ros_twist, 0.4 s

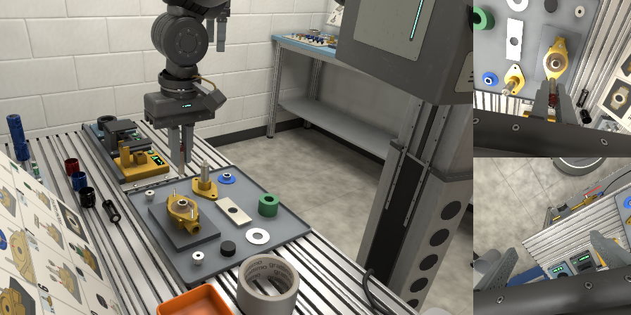R 412 -329 1130, 0 0 -100, 0 100 0, 110. L 570 80 1009, 0 0 -100, 96 29 0, 11. Base. Camera 656 652 1325, -28 -83 -48, -96 29 6

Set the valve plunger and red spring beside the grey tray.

right_twist: {linear: {x: 0.000, y: 0.000, z: 0.000}, angular: {x: 0.00, y: 0.00, z: 0.00}}
right_gripper: {position: 0.110}
left_twist: {linear: {x: -0.002, y: -0.177, z: -0.072}, angular: {x: 0.00, y: 0.00, z: 0.00}}
left_gripper: {position: 0.000}
cmd_vel: {linear: {x: 0.000, y: 0.000}, angular: {z: 0.000}}
